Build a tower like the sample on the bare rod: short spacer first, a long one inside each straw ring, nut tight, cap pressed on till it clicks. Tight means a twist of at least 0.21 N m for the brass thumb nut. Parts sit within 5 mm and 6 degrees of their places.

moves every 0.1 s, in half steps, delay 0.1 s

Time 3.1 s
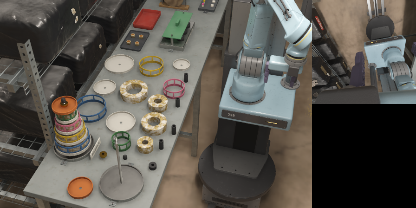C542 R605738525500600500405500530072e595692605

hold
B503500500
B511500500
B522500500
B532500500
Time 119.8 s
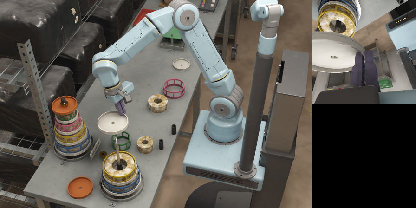C542 R462778534525595482561499579003e517701579

R510500447499490498500
R504500473
R501500493498500501500
hold
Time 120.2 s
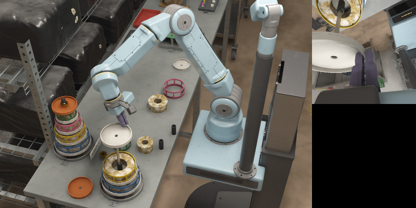C542 R464778521527595484553499585003e513703574

hold
hold
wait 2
R498500501
hold
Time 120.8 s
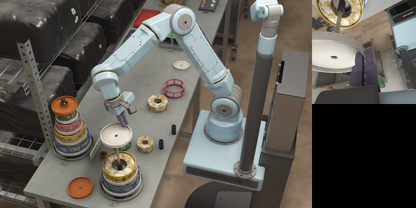C542 R465778521526595484553500585003e514702574

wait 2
R498500501
R496500500502500499500
R496504500
R497510499
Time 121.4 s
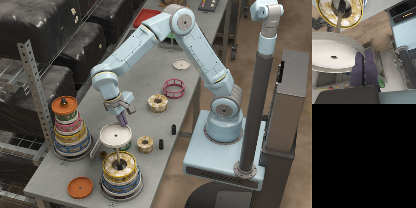C542 R464778521526595484553499585003e513703574

R500514500
R500518500
R500528500
R500542500
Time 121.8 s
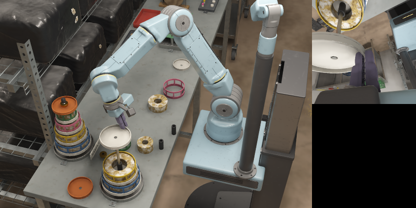C542 R464781521527595485553499585003e512704574

R500558500
R500572500
R500578500
R500580500501500502500
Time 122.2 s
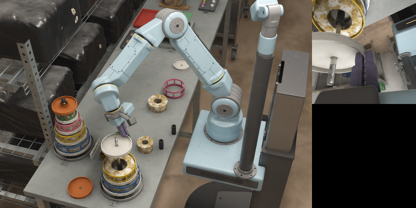C542 R464793521527595485553499585003e506707574

R500574500
R500562500
R501546502
R500530500
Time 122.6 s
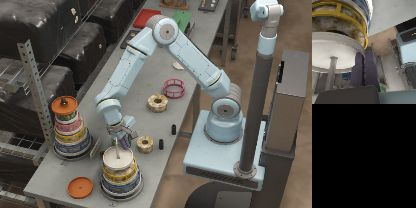C542 R464809521526595485553499585003e499712573

R500516500
hold
hold
R500500500
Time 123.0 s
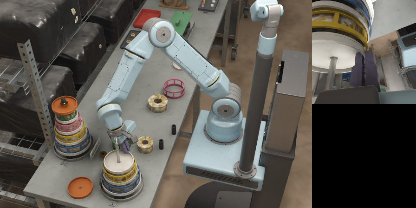C542 R464813521526595485553499585003e496714573

hold
R499500498500500500510
R498500496500500500507
R498500496
hold
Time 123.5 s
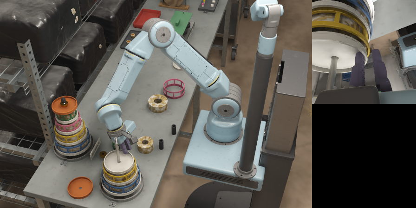C542 R463814521526595485553499585013e496714572

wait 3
R500484500
R499470503
R503472514
R506486528
